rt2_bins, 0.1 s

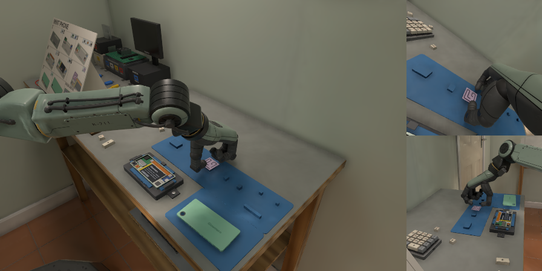R 477 -371 16, 2 3 -100, 97 -25 1, 20, tips 22 29 128, 23 84 131, 8 53 90, -13 48 80. Camera 40 -660 461, 67 48 -56, 58 -82 -2

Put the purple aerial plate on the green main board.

0 128 128 126 128 128 128 209 128 128 128 128 128 128 128 128 128 128 128 128
